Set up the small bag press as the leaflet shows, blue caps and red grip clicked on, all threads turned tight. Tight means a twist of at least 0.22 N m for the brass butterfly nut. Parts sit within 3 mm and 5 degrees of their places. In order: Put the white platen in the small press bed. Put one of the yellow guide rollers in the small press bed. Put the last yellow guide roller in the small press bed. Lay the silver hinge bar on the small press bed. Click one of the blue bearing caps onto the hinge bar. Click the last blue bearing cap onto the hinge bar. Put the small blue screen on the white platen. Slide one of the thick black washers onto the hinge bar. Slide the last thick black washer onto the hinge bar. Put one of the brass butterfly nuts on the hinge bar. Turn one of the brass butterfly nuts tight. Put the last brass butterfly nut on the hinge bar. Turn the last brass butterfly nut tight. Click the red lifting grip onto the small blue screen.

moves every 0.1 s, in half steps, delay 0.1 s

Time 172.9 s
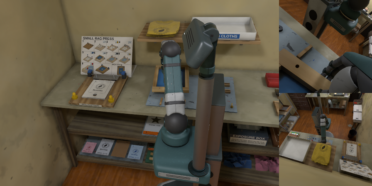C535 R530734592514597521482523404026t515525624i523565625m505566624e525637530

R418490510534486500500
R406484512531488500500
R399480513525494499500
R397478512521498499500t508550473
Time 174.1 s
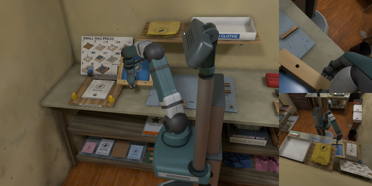C535 R472723601516580558480560422026t515525624i523565625m505567624e504633520

R492496503504538500500
R496498503503538499500
R496498503502536501500
R497496501502536501500
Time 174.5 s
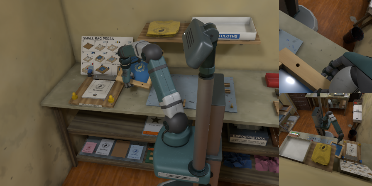C535 R470723601530580552459561432026t517525624i523565625m505566624e502635522

R499496502503538499500
R499498502501538498500
R499500502501536498500
R498498504503536499500
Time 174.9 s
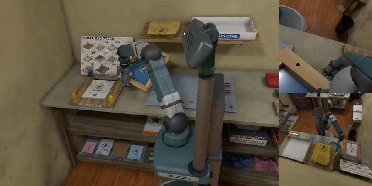C535 R470723601543580542442560445025t517525624i523565625m505566624e501636523

R498496504503538499500
R498498504501538498500
R498498504501536498500
R499498502501536498500
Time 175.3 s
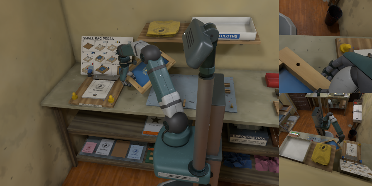C535 R469723602553580529429560463025t517525624i523565625m505566624e501638525

R499496502501538498500
R498498504501538498500
R500498504501536498500t506550472m500485494
R500496504501536498500
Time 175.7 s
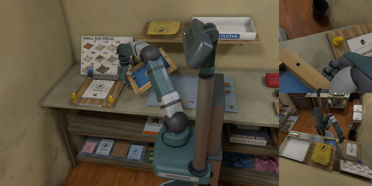C535 R469722602559580513422560483025t517525624i523565625m505566624e500639527

R501496503501538498500
R501498503501538498500
R501498503501536498500
R501498503501536498500
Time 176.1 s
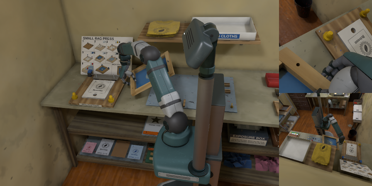C535 R470722602560580497420560505025t517525624i523565625m505566624e500640529

R501498503499536497500
R501498503499538497500
R501498503499538497500
R503496504501536498500
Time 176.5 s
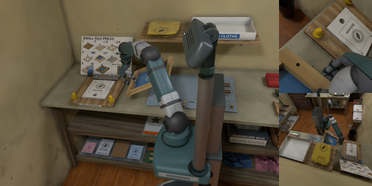C535 R470722602557580481424560526025t517525624i523565625m505566624e501641530

R504498505501536498500
R511498506501538498500
R519498507503538499500
R528496510506536501500
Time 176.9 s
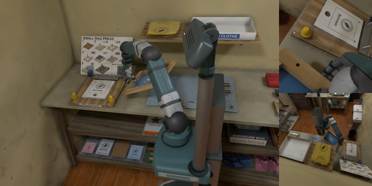C535 R470722602549581467434559546025t517525624i523565625m505566624e502641531

R537494510508534502500
R547496513510534503500
R554496517512534504500
R546496515508526502500
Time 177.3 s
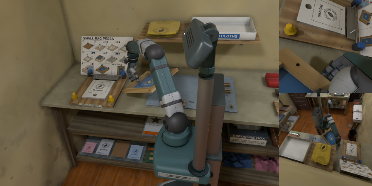C535 R477722604537584461446554565025t517525624i523565625m505566624e507638529

R526496507503514499500
hold
hold
hold
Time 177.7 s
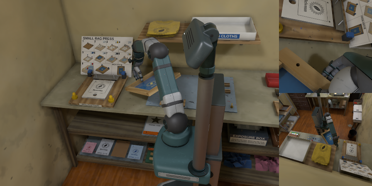C535 R483722606530587460454550574025t517525624i523565625m505566624e510636527

hold
hold
R503498499
hold
R503498499498500499500
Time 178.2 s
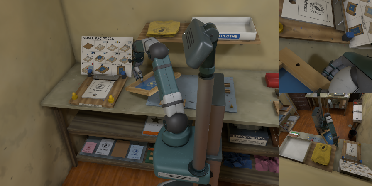C535 R483722606530587460454550574026t517525624i523565625m505566624e510636527

hold
hold
R526498507502514501500
R549498514509528505500
R562496519512534506500
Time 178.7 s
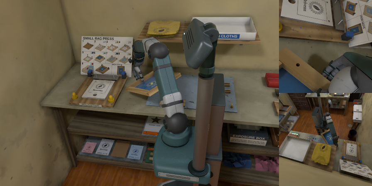C535 R485722606528587460456549576025t517525624i523565625m505566624e511635526

R561494518512534506500
R561496516511534506500
R563496517511534506500
R563496517512532506500
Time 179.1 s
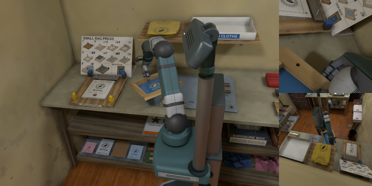C535 R496721610513592464474538589026t517525624i523565625m505566624e517632523

R563494517512532506500
R566496516512534506500
R566496516512534506500
R562498514512532506500
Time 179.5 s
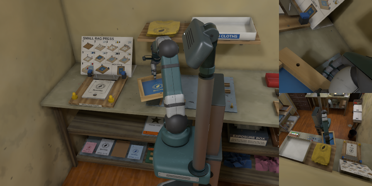C535 R509721614500596472495528596025t517525624i523565625m505566624e522630519

R556496513512528506500t505550472m500486495
R548496511509524505500
R543498509507520504500
R532498508505516503500
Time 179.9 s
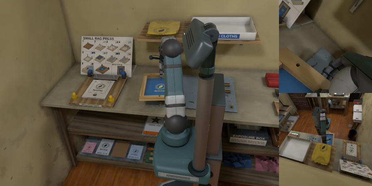C535 R520721617489598483514518597026t516525624i523565625m505566625e526628517

R522496505504512502500
R512496502i497470486m499484494
R506498501498504499500
R500498500497502501500
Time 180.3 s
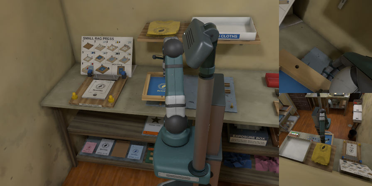C535 R525721619486598489522514597026t514525624i522565625m505567625e527628516

R498498499
hold
B505500499
B512500499
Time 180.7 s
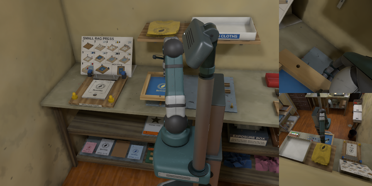C535 R525721619485598489522514596026t514525624i521565625m504567625e527628516

B522500500
B531500501
Rt509550472 B540500501
B547500501
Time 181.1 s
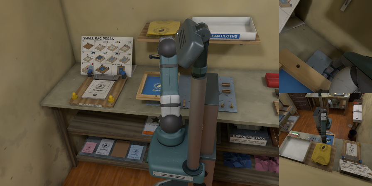C535 R517720621485598489522514596026t514525624i521565625m504567625e519628518

B554500501
B560500501
B565500501
B568500501
